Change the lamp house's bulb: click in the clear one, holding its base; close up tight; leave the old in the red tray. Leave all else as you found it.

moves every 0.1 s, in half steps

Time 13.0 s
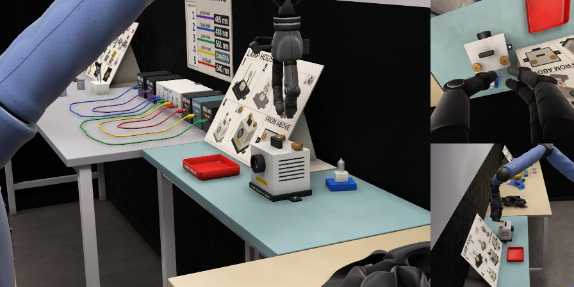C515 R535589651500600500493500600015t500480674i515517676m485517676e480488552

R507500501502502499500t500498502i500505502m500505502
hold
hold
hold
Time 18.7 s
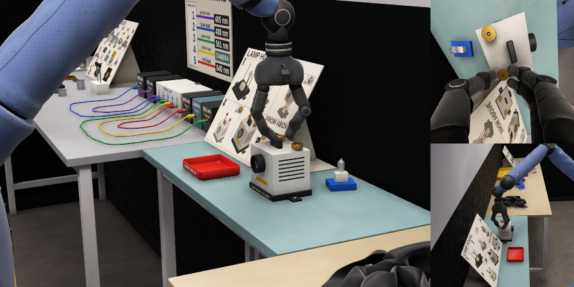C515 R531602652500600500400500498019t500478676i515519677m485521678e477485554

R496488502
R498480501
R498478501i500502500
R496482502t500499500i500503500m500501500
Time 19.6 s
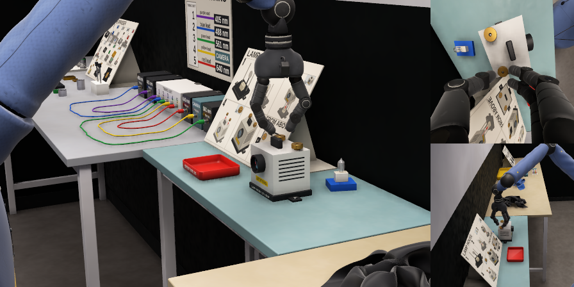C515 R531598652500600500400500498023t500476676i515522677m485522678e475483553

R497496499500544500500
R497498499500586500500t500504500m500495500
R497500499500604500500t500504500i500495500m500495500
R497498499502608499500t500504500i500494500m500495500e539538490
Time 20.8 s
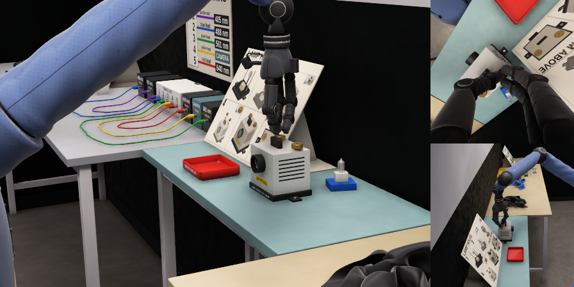C515 R529598651500600500555500584000t500490676i515507678m485507678e493502547

R496498502501598502500t500512494i500490495m500490495
R495498503500596500500t500517491i500486493m500486493
R495498504500594500500t500511495i500491496m500491496e513524505
R497504504500574500500t500505498i500496499m500496499e505510506
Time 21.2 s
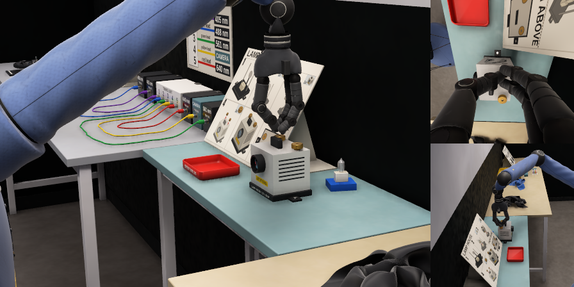C515 R529598651499600500596501529000t500494675i515504676m485504677e497507547

R496514502500536500500t500499501i500501501m500501501e502504504
R496518502t500498501e502502504
Rt500499500e502504504
R496508502499476498500t500507496i500496498m500496498
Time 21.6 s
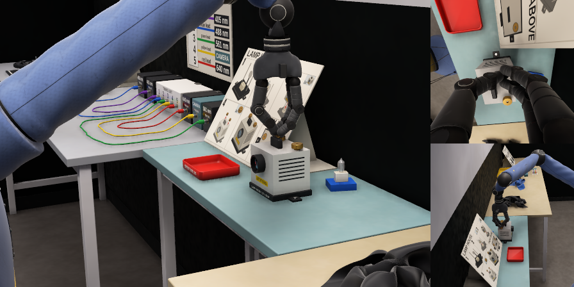C515 R529600652500600500598500522000t500492676i515504677m485504677e496506547

R498508501499438498500t500514493i500490495m500490495
R497508499498408501500t500517492i500488495m500488495e487484506
R499506498498398501500e483478506
R500506500500398500500t500516492
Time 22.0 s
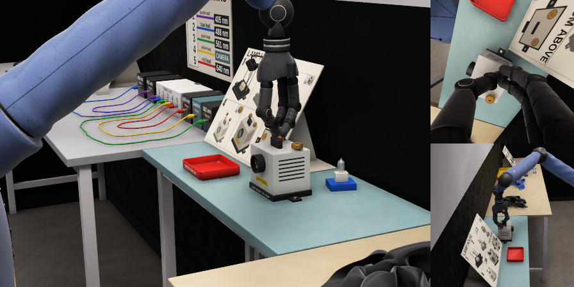C515 R529600651500600500565501576000t500492675i515502676m485502676e493502548

R500506500500398500500e482478504
R502506499499396498500
R503504501499398498500
R504504503500396500500e477474511
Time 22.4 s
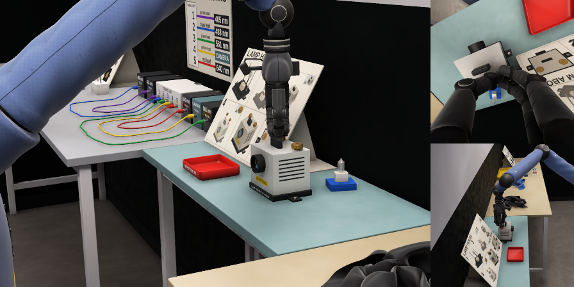C515 R529600651500600500496500600000t500492675i515502676m485501675e488496549

R502504504500392500500
R503504505499392498500
R503504505499394498500e471474514
R502504508500392500500
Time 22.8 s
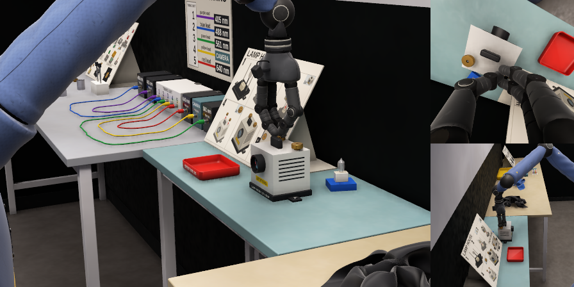C515 R530600650500600499426501568000t500492675i515502676m485501675e481489551

R500504509500388500500e468472516
R500504509500388500500e466472517
R498504510500386500500e465474519
R496504511500386500500e465476519
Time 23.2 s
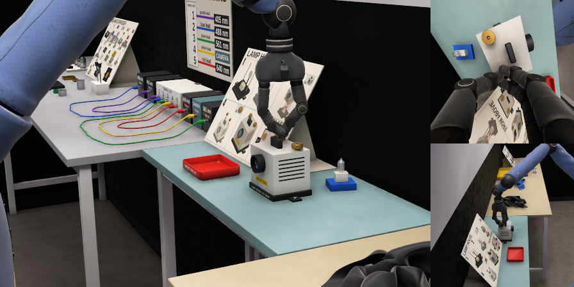C515 R531600651500600500400500493000t500492675i515502676m485501675e473482555

R494504510500384500500e464476522
R492504511500382500500e461478526
R491504509500384500500e462480527
R489504510500384500500e460482528
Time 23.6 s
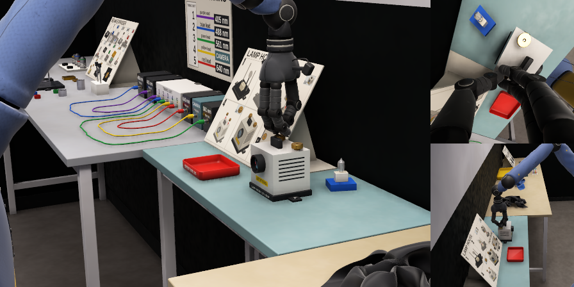C515 R531600652500600500439500421000t500492675i515502676m485501675e464476560

R488504508500392500500
R487504506500398500500
R487504504500398500500e489498514
R486504503500400500500e504504505
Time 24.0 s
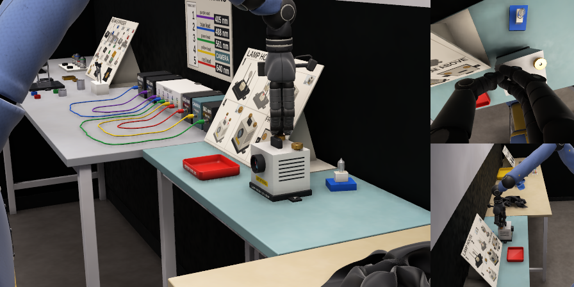C515 R531600652500600500500500400000t500493675i515502676m485501676e457473565

R487504502498400501500e509506500
R487504500498402501500e508506503
R488504499498402501500e507506501
R488506499498402501500e507506501
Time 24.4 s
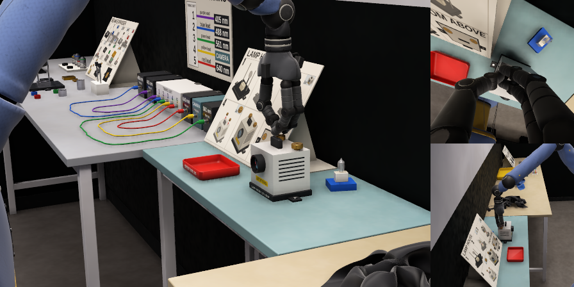C515 R530600653500600500573500431000t500493675i515502677m485501676e457473565

R489506496498400501500e507506501
R491506495498400501500e507506501
R494506496498400501500e507506501
R496506495498402501500e510506502
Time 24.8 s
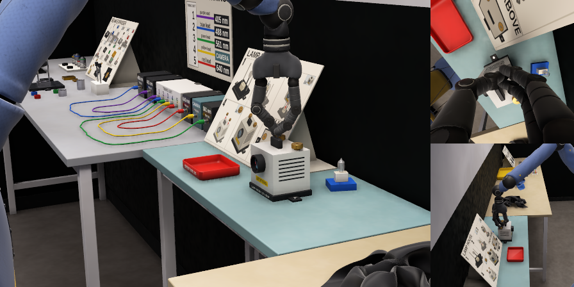C515 R529600652500600500600500496000t500493675i515502677m485502676e456473564

R496506495498428501500
R496506497500464500500
hold
hold
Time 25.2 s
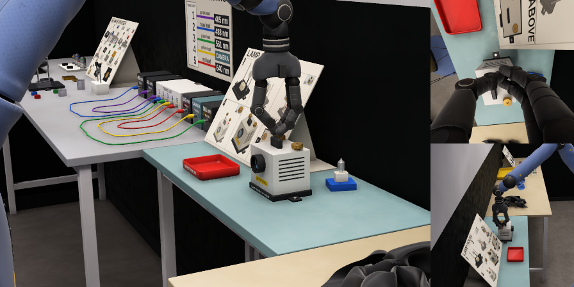C515 R529600652500600500598500520000t500493675i515502677m485502676e456472565

R499494498
R497484499498506501500
R497482499500548500500e525512483
R496490502502594499500t500513494i500492496m500492496e548522470
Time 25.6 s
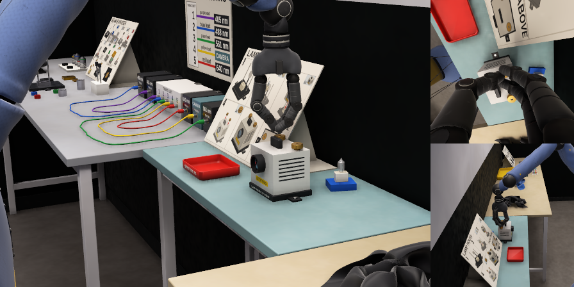C515 R529598652500600500600500495000t500493675i515502676m485502676e457472563

R499498503501614502500e554528474
R500498504501614502500
R498498505500614500500t500511494i500493496m500493496
R497498504500614500500t500511495i500493497m500493497
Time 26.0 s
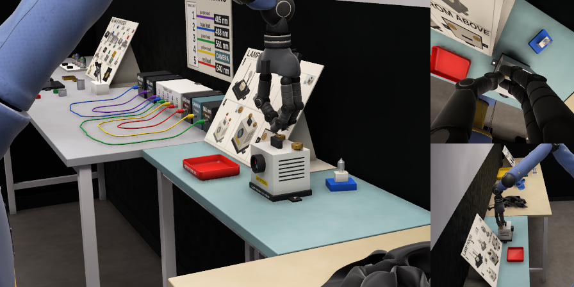C515 R529598652499600501561501421000t500494675i515503676m485503676e468478556

R499498503500612500500
R501498502500610500500t500507496i500496498m500496498
R501498502498608501500t500501499i500501500m500501500
R498500501498610501500t500498500i500503501m500503501
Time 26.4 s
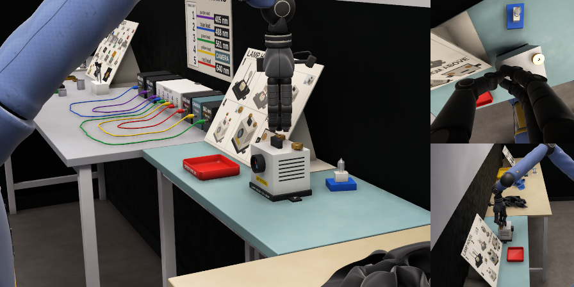C515 R530598652500600501484501401000t500493675i515504677m485504677e477485552

R498500501500608500500i500502501
R500498500500606500500
R500498500500606500500e530534498
R498498501500604500500
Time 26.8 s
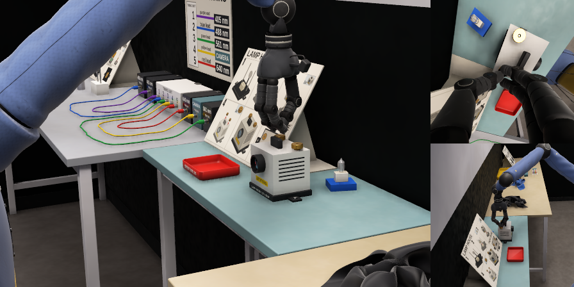C515 R531598652500600501418501443000t500492675i515505678m485505677e485492549

R497498499500602500500t500501500
R497498499500602500500i500499500m500499500
R497498499498602501500e524532504
R497500499498600501500
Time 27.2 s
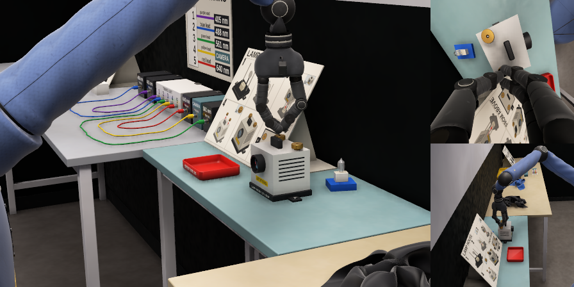C515 R531598652500600500401500515000t500492676i515505678m485505677e491499548

R496498500500600500500
R497500499500598500500t500502500e520528499
R497498499500594500500
R496498500500588500500t500501500
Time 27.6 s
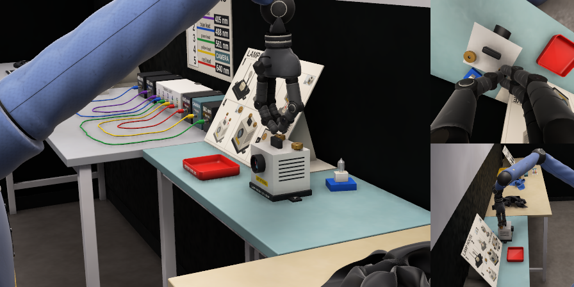C515 R530598651501600500429501571000t500492676i515505678m485505678e495504547

R494498501500586500500e504506503
R496498500500586500500i500500499m500500499e495496504
R494496501500586500500m500499500
R496498502500586500500e503508501
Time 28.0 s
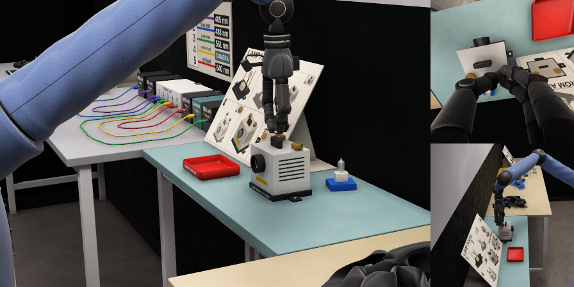C515 R530598651500600499494501600000t500492676i515506677m485506678e496505547

R498500501502586499500i500499500m500499500e497496504
R495498503502584499500
R494496501501586502500e505510502
R496498502501586502500e496498506
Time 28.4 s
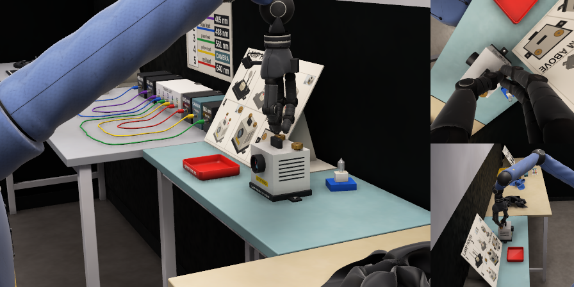C515 R530598651499600500555501584000t500492676i515506678m485505678e496505547

R495498504500586500500
R495496503500590500500e513518503
R496498502502594499500e513518500
R496504502502580499500e510514502
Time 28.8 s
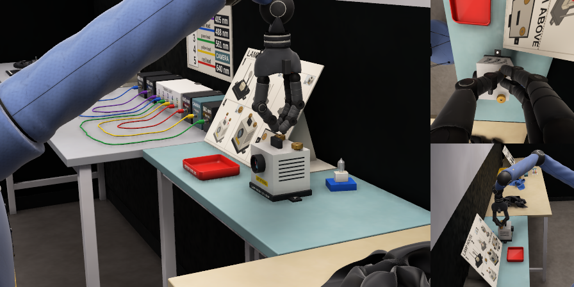C515 R529598651500600500595500532000t500492676i515506678m485505678e497507547

R496514502500544500500
R496518502
hold
R496510502500484500500
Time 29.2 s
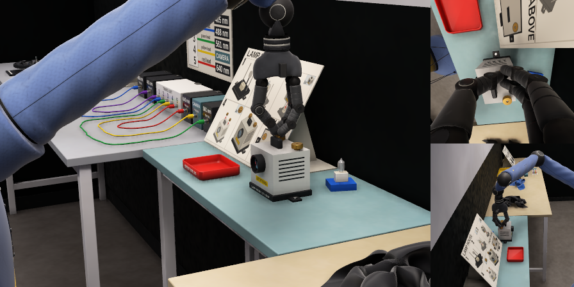C515 R529600651500600500598500521000t500492676i515505677m485505677e498508547

R498510501498446501500e494494505
R497508499498412501500t500501499e487484506
R497508499497400499500e487482504
R497508499498396501500t500502499e485480505
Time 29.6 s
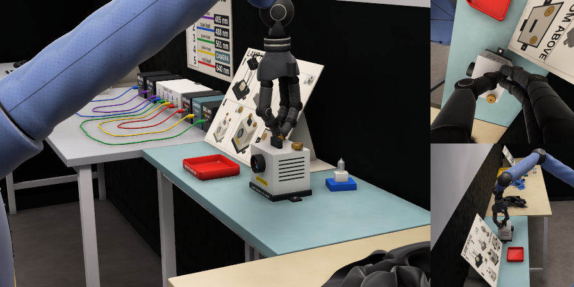C515 R530600651500600500568500573000t500492676i515505677m485504677e495504547

R498508501498396501500e483480506
R498508501500396500500e483480506
R498508501499396498500t500508496i500494498m500495498e481478507
R498508501499396498500t500515493i500489496m500490496e480476510
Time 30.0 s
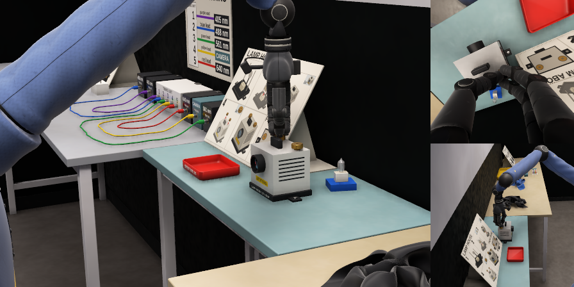C515 R530600651500600500499500600000t500491676i515504676m485503676e490498548

R499508503497394499500t500518491i500487495m500487495e478476511
R499508503498392501500e477476511
R499508503500392500500m500489495e475476512
R497508504500392500500e474476511
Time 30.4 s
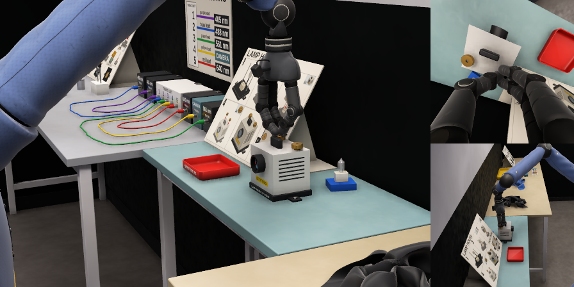C515 R530600651500600500429500570000t500491676i515501676m485501676e484491550

R498506505500390500500e471476514
R498506505500390500500
R496506506500388500500
R496506506499386498500e468474520
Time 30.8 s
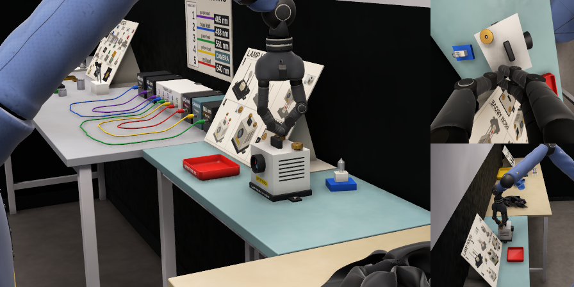C515 R531600652500600500400500497000t500492676i515501676m485501676e476485553

R496506506499386498500
R494506505500384500500e462474523
R494506505500382500500e461476526
R494506505500382500500e462478527
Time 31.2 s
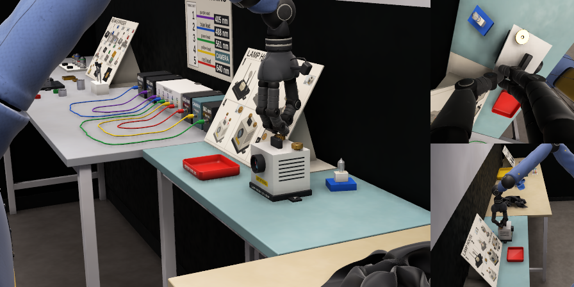C515 R531600652500600500436500424000t500492676i515501676m485501676e467478558

R493506504500382500500
R493506504500382500500
R492506502500388500500
R494506501500394500500e482496518
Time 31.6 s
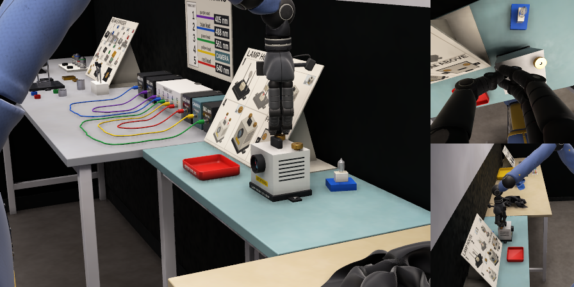C515 R530600652500600500513500401000t500493676i515502676m485501676e458473564

R494506501500400500500e497502508
R494506501500402500500e506506504
R494506501500400500500e508506503
R494506501500400500500e508506503
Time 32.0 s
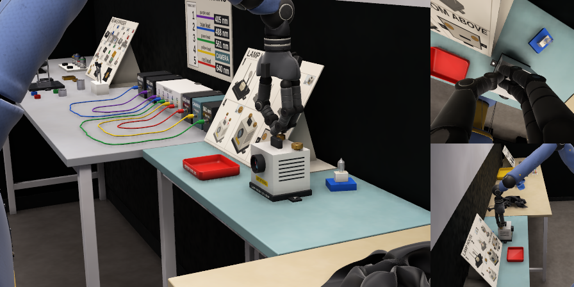C515 R529600652499600500575501434000t500493675i515502676m485501676e456473564

R496506500499402498500e508506503
R496506500497402499500t500510496i500496498m500496498e509508505
R496506500498400501500t500517491i500489495m500490495e509508505
R496506502498404501500t500510496i500495498m500496498e508506503
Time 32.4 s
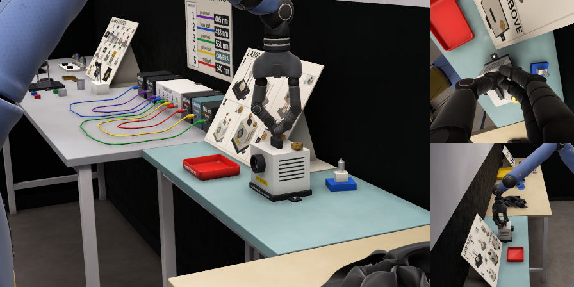C515 R529600652500600500600500499000t500493676i515502676m485501676e456473564

R496506502500434500500t500517491i500489495m500489495
R496506502500470500500
hold
hold
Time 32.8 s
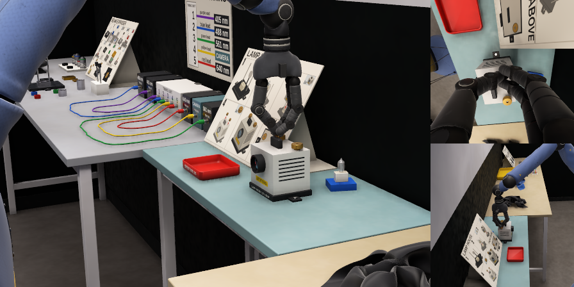C515 R529600652500600500598500520000t500493676i515502676m485501676e456472564

R496494502
R496484502500508500500
R498484501500550500500
R496490502500594500500t500508496i500496498m500496498
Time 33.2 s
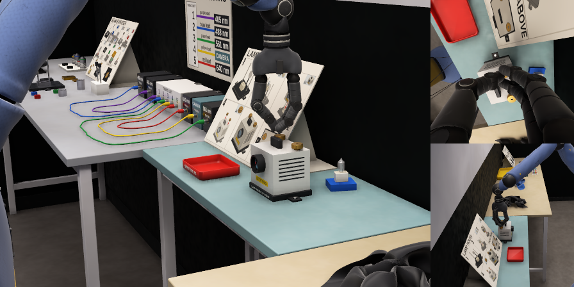C515 R529598652499600500600501495000t500493675i515502676m485502676e457472563

R499498503500612500500
R500498504500614500500t500509496
R498498505500616500500t500510495i500494497m500494497
R497498504500616500500t500511495
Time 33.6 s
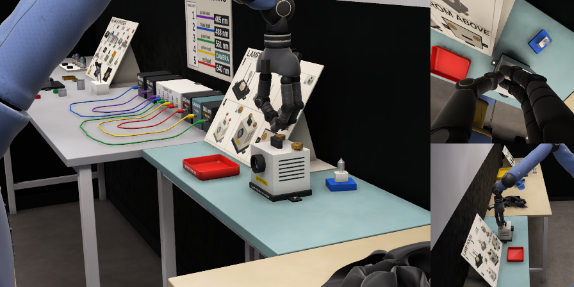C515 R529598652499600500562501421000t500493675i515503676m485503677e467477557

R499498503500612500500t500510495
R501498502500610500500t500506497i500498499m500498499
R501498502500610500500t500501499i500501500m500501500
R498500501500610500500t500498500i500503501m500503501
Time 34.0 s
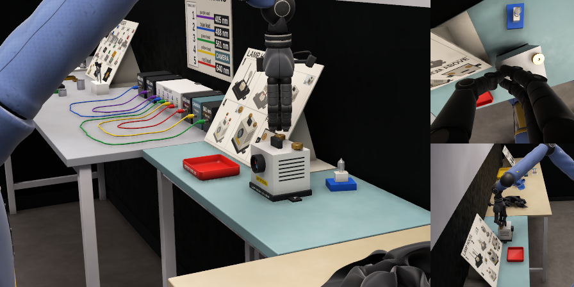C515 R530598652500600501483501401000t500493676i515504677m485504677e477485552

R498498501500608500500t500499500
R500498500500606500500i500501501
R500498500500606500500m500501500
R498500501498606501500t500501500e530536501
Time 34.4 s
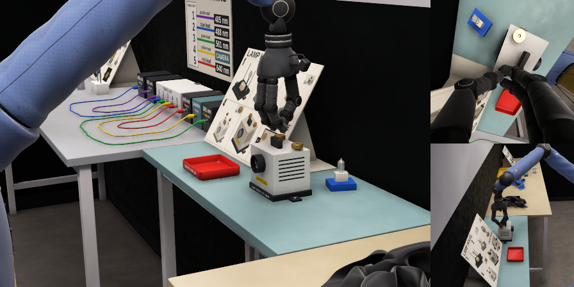C515 R531598652501600501418501443000t500492676i515505678m485505677e485492549

R497498499498604501500
R497498499500602500500
R497498499500600500500e526532498
R497500499500600500500
